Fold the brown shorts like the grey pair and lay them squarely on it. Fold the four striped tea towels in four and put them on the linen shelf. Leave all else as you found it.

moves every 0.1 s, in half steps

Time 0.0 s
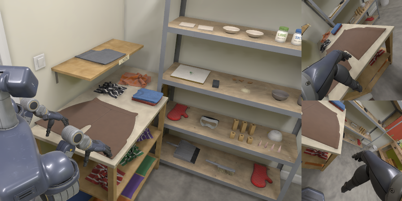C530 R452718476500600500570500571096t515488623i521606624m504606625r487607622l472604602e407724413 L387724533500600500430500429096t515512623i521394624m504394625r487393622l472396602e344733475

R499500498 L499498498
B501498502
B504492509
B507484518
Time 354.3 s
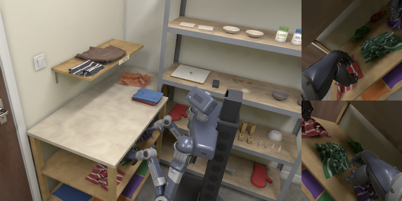C530 R509811638474596502404474506044t515517625i521577626m504577625r487577622l473579609e597824619 L487812572479597514580525446045t514483624i521423625m504423625r487423622l472421609e543808487

R503500505500498500500t500502500i500498500m500498500r500498500l500497500 L510500516t501498500m500501500r500505500l500504500
R505502511501496502500 L521502534499500498500t501494500i500503500m500502500
R506506517499492502500m500498500r500498500 L532504552497502497500t500497500m500504500r500503500l500503500
R508508521499490502500 L537506563497502495500t500498500i500501500m500501500r500501500l500502500
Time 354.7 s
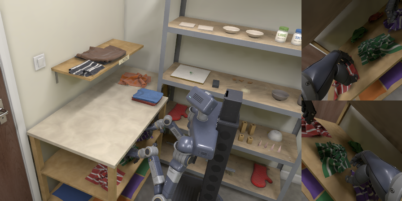C530 R510812640473596501404473503041t515519625i521575626m504575625r487576622l473577609e598824619 L491813579480597513580524445039t515479624i521425625m504425625r487427622l472424609e539810493

R506508523501490504500 L537510569497500495500t500494499i500503499m500502499l500501500
R506508523501490504500 L537512569497500497500t500499500i500501500m500501500e454502562
R504510524499490502500 L534514568497502497500t500496500i500503500m500502500
R504510524499490502500 L532516568497502497500t500503501i500501501
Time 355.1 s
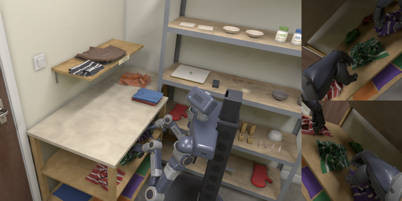C530 R510814646471596498405471496041t515519625i521575626m504575625r487575622l473577609e598824620 L499815594484598511581519444035t515476624i521427625m504427625r487427622l472425609e529811507

R502510522501490504500 L530518569497502495500
R502510522501490504500 L530518567497502495500
R500510523499488504500 L526520568497502495500e471488561
R498512525499484504500 L521522571496502493500e469482564
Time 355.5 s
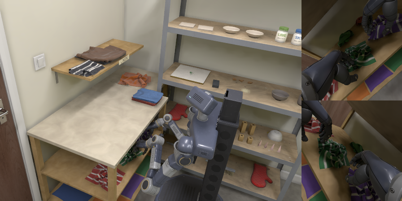C530 R510817651468595495406468488041t515519625i521575626m504575625r487575622l473577609e595824619 L505820609488599508581514443036t515478624i521428626m504428625r487427622l472425609e523810521

R496512526499482504500 L513526573496504491500e474482565
R492512525500480506500 L507532573494504491500e481482561
R490514525500480506500 L498538565494504491500e487484551
R490514525497480505500 L491542554496504493500e491488537
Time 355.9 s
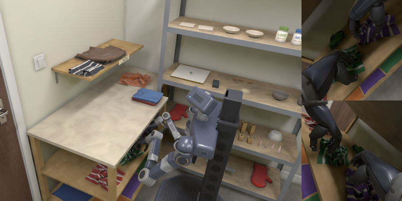C530 R509820656465593490410464474041t515519625i521575626m504575625r487575622l473577609e584822617 L507827625495600502580505440036t515479624i521428626m504428625r487427622l472425609e518805535

R491510519499482504500 L487540537497502495500
R493504512501486504500 L487532522499500496500
R497502505 L494518510
L499506502500500500500
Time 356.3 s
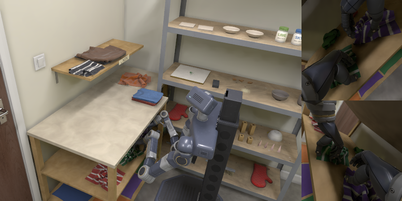C530 R507822659464592486414462465041t515519625i521575626m504575625r487575622l473577609e576820619 L505834631499600500580501439036t515479624i521428626m504428625r487427622l472425609e517805539

R500498500 L499500498500500500500
hold
hold
L502498499
L500500500
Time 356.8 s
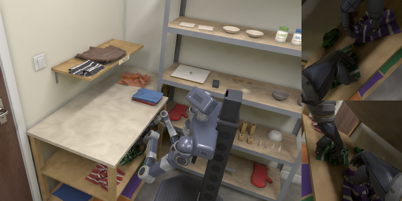C530 R507822660464592486414462466041t515519625i521575626m504575625r487575622l473577609e575820619 L505835631499600500580501439036t515479624i521428626m504428625r487427622l472425609e517805539

L493508498
L489516497
L493520498
L500518500
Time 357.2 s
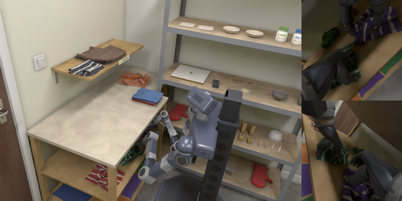C530 R507822660464592486414462466041t515519625i521575626m504575625r487575622l473577609e575820619 L503838630499600500580501439036t515479624i521428626m504428625r487427622l472425609e518806537

L502510499
hold
hold
L502506499i500499500
L502502499
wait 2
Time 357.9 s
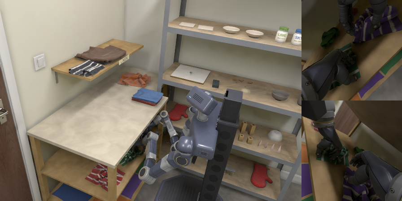C530 R507822660464592486414462466041t515519625i521575626m504575625r487575622l473577609e575820619 L503838630499600500580501439036t515479624i521428625m504428625r487427622l472425609e518806538

Lt500495500i500505500m500505500r500505500l500505500
hold
L500502500i500506500m500505500r500505500l500505500
Lt500494500i500506500m500505500r500505500l500505500
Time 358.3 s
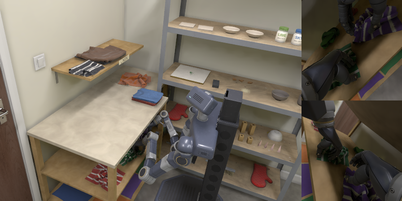C530 R507821660464592486414462466041t515519625i521575626m504575625r487575622l473577609e575820619 L503838631499600500580501439029t515477625i521433626m504433625r487432622l472430609e518806538

Lt501494500m500504500r500504500
Lt501494500
Lt501495499i500504499r500507500l500506500
Lt501489497i500506498m500503499r500507500l500507500
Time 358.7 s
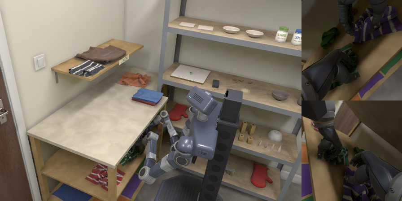C530 R507822660464592486414462466041t515519625i521575626m504575625r487575622l473577609e575820619 L503838631499600500580501439022t515474625i521437625m504436625r487438622l472436609e518806538

Lt502484496i500509498m500504499
Lt501487497i500506499
hold
Lt500499500r500502500l500502500
L500500500t500502501r500503500
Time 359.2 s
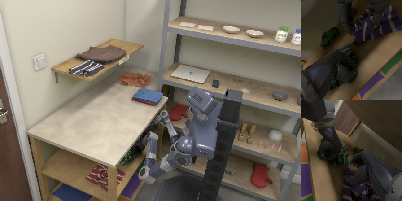C530 R507822660464592486414462466041t515519625i521575626m504575625r487575622l473577609e575820619 L503838631499600500580501439004t516461622i521443624m504440624r487442622l472441609e518806538

L498500501t500504501l500503500
L498500501i500500501m500500501
Lt499504502i500499501
L500500500t499504502i500498501
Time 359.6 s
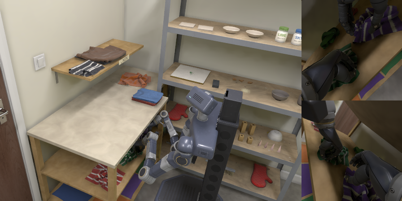C530 R507821660464592486414462466041t515519625i521575626m504575625r487575622l473577609e575820619 L502838631499600500580501439007t516464623i521444625m504440625r487445622l472443609e518806538

Li500498500r500501500l501501500
Lt500502500i500499500m500501500r500502500l501502500
hold
Ll500501500
Lt500498500i500502500m500502500
L502502499502500501500t500493498i500504499m500503499
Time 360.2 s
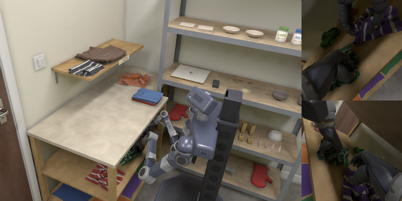C530 R507822660464592486414462466041t515519625i521575626m504575625r487575622l473577609e575820619 L502838631499600500580501439008t516465623i521444625m504441625r487447622l473445609e518805538

L502502499503500503500t501491498i500505499
L501502498503500505500
Lr500501500
Lt500494498i500504499m500502500l500501500
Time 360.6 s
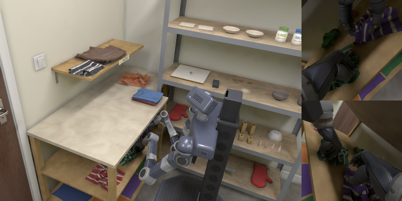C530 R507822660464592486414462466041t515519625i521575626m504575625r487575622l473577609e575820619 L502838631496600503579505439001t516460623i521446625m504444624r487447622l473445609e519806537

hold
Lr500501500
Li499505499r500501500l500501500
Lm500501500
Lt501494498r500501500
Lt501493498i500505498m500501500l500501500
Lr500501500
hold
Lm500501500
hold
L503498497
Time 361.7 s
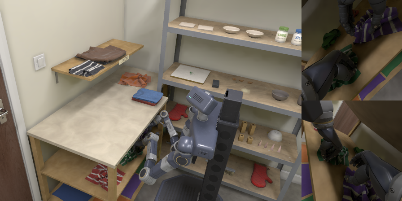C530 R507822660464592486414462466041t515519625i521575626m504575625r487575622l473577609e575820619 L502838631496600503579505439000t515459623i521446625m504447624r487450622l472448609e519806537

L509490494
L515482488r500501500l500501500
L522476482
L527480476e501502489
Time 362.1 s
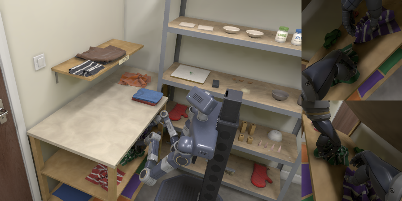C530 R507822660464592486414462466041t515519625i521575626m504575625r487575622l473577609e575820619 L506834628496600503579505439000t515459622i521446625m504447624r487450622l472448609e520807536

L529486476
L532490473
L534492471
L535494468
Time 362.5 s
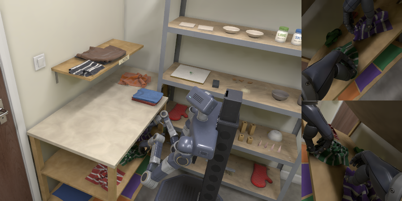C530 R507822660464592486414462466041t515519625i521575626m504575625r487575622l473577609e575820619 L513832622496600503579505440000t515459622i521446625m504447624r487451622l472449609e522809532

L536496466
L535498468
L526498474e512508482
L516498483
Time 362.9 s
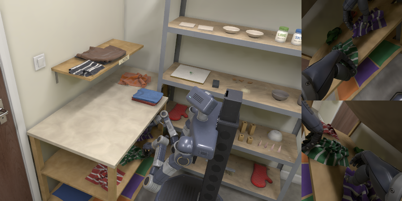C530 R507821660464592486414462466041t515519625i521575626m504575625r487575622l473577609e575820619 L520832616496600503579505439000t515459622i521446625m504447624r487451622l472449609e526813527

L508500492
hold
hold
hold
hold
L501498498
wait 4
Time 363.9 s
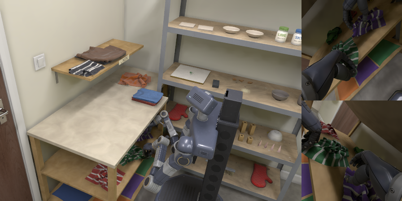C530 R507822660464592486414462466041t515519625i521575626m504575625r487575622l473577609e575820619 L520832615496600503579505439000t515459622i521446625m504447624r487451622l472449609e527813527

R495500495500492500500t500501500i500498500m500499500r500499500l500499500
R487500491501484498500
R479500489501478498500
R472500489503472497500
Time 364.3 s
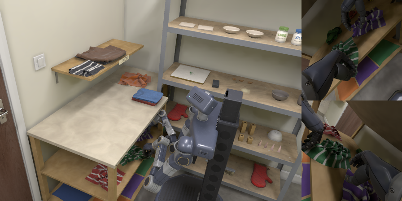C530 R504822658467593483418463456039t515520625i521573626m504574625r487574622l472576609e570818621 L520832615496600503579505439000t515459622i521446625m504447624r487451622l472449609e527813527

R472500489503468497500
R472500489503466497500
R472500489503466497500
R474500488503468497500
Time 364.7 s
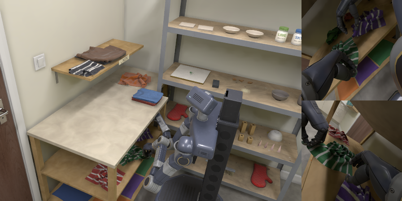C530 R498822655475594478431466436038t515520625i521573626m504574625r487574622l472576609e560813627 L520832615496600503579505439000t515459622i521446625m504447624r487451622l472449609e527813527

R475502490503468497500
R475502492503468497500
R477502492504468499500e478480533
R477504492506468498500e488484540
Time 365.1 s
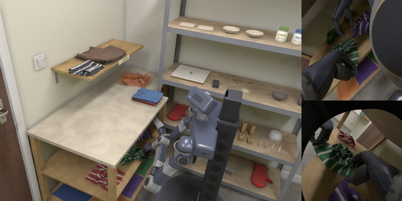C530 R492823653483595475448470420038t515520625i521573626m504574625r487574622l472576609e554808633 L520832615496600503579505439000t515459622i521446625m504447624r487451622l472449609e527813527

R477506492507470496500e491484544
R480508493508470498500e487480538
R481512492510470497500e481478532
R482512494510470497500e478474526
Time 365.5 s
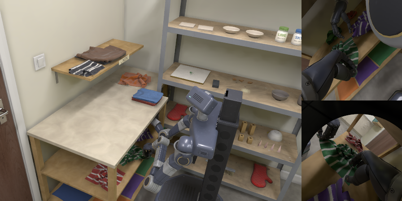C530 R488826652491597478468476408038t515520625i521573626m504574625r487574622l472576609e551803642 L520832615496600503579505439000t515459622i521446625m504447624r487451622l472449609e527813527

R484508496508476498500e480476520
R491504496504484499500
R497502497502492499500
hold
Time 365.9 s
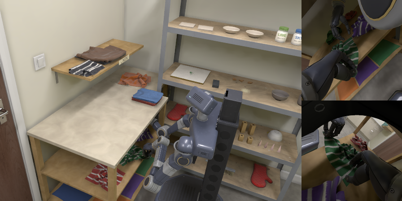C530 R486827651496598480481480404038t515520625i521573626m504574625r487574622l472576609e548800645 L520832615496600503579505439000t515459622i521446625m504447624r487451622l472449609e527813527

R500498500
R500498500501500502500
hold
R501500498500498500500
R499502496502494499500
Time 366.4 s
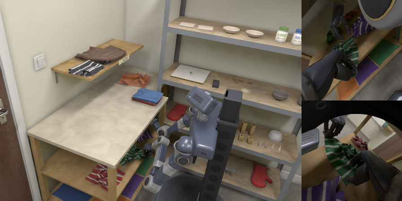C530 R485827651496598481482480404038t515520625i521573626m504574625r487574622l472576609e548800645 L520832615496600503579505439000t515459622i521446625m504447624r487451622l472449609e527813527

R495502497506490500500
R490506494508486500500
R488510493510480499500
R490512494512478499500
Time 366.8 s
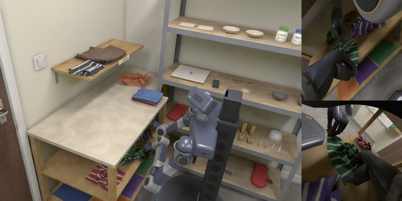C530 R483829651498599486493486401038t515520625i521573626m504574625r487574622l472576609e545796646 L520832615496600503579505439000t515459622i521446625m504447624r487451622l472449609e527813527

R493512496512478499500
R493514498513478501500
R496514499511478501500
R498512501509482502500
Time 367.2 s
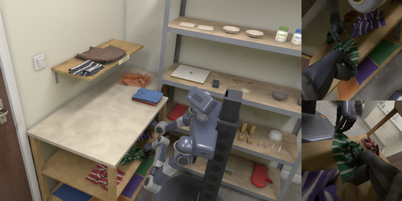C530 R482833651500600495510495401038t515520625i521573626m504574625r487574622l472576609e542792647 L520832615496600503579505439000t515459622i521446625m504447624r487451622l472449609e527813527

R498506501507488502500
R500502500504494501500
R502500499
hold
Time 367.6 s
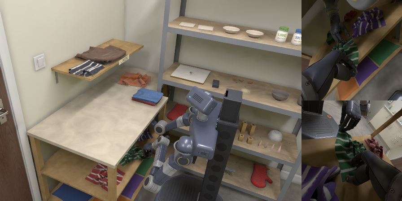C530 R481834651499600498515498401038t515520625i521573626m504574625r487574622l472576609e541791647 L520832615496600503579505439000t515459622i521446625m504447624r487451622l472449609e527813527

hold
R504508501500496500500
R505516503500494500500
R503520503500496500500
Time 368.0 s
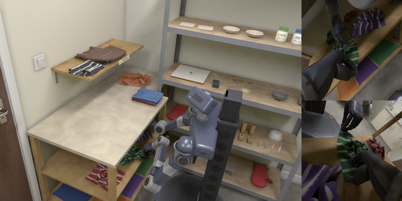C530 R482836652499600498518498402038t515520625i521573626m504574625r487574622l472576609e542791647 L520832615496600503579505439000t515459622i521446625m504447624r487451622l472449609e527813527

R502518499500498500500
R502510499
hold
hold
Rt500505500i500493500m500492500r500491500l500494500
